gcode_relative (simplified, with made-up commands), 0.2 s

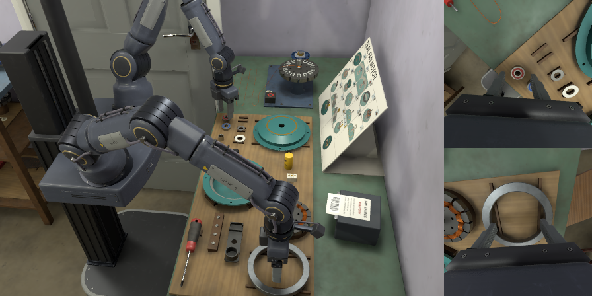R 599 -396 61, 0 0 -100, -1 -100 0, 88. L 375 233 45, -1 0 -100, 70 -71 0, 50. Base. Camera 605 -986 958, -15 74 -66, 99 15 -6

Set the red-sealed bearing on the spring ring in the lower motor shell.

T2 G91 G1 X0.0 Y0.2 Z-10.6 A0.1 B-0.6 C0.0 S50.3
